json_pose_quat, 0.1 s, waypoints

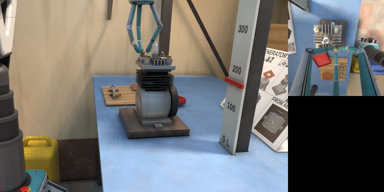R 548 -165 1017, 5 -4 -100, -92 38 -7, 19, tips 0 -16 200, 14 8 199, -14 8 200. Camera 443 -1052 1121, 13 95 -29, 99 -12 5
{"arm": {"position": [0.548, -0.165, 1.017], "rotation": [0.010, -0.555, 0.831, -0.033], "gripper": 0.019, "thumb": [0.000, -0.016, 0.200], "index": [0.014, 0.008, 0.199], "middle": [-0.014, 0.008, 0.200]}}

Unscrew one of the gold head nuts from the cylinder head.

{"arm": {"position": [0.548, -0.164, 1.017], "rotation": [0.019, -0.351, 0.936, -0.031], "gripper": 0.020, "thumb": [0.000, -0.017, 0.200], "index": [0.014, 0.008, 0.200], "middle": [-0.015, 0.009, 0.200]}}
